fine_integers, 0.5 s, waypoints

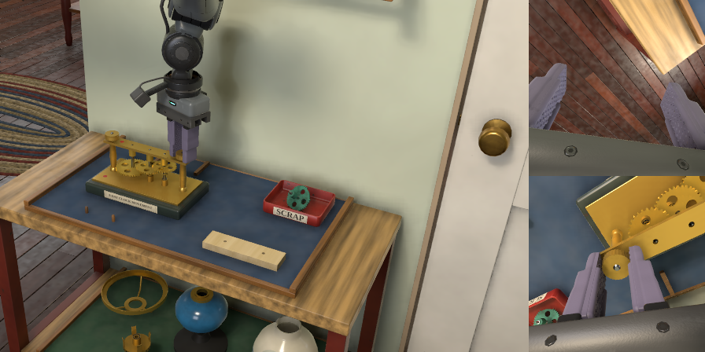R 384 -438 126, 0 0 -100, 39 92 0, 26. L 393 -11 218, -2 -16 -99, -79 -60 11, 94. Base. Camera -637 -917 723, 83 26 -50, 33 -94 6
38405,-43761,12574,6203,30779,-31,2572,39332,-1076,21763,26801,-13264,785,9400,0,0,0

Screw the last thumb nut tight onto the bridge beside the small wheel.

38410,-43759,12573,6329,30754,-31,4175,39315,-1060,21754,26801,-13265,786,9400,-7,-4,0
